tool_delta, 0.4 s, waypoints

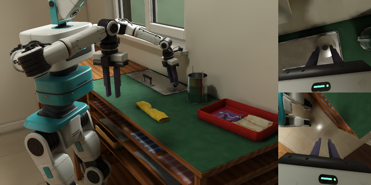R -125 440 1166, -1 100 0, 91 0 -41, 29. L 186 657 1890, 19 98 9, 43 0 -90, 45. Base. Camera 702, -2 35 94, 100 5 0

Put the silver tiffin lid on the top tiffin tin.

R500500500 L499500512500500500500 B500500500
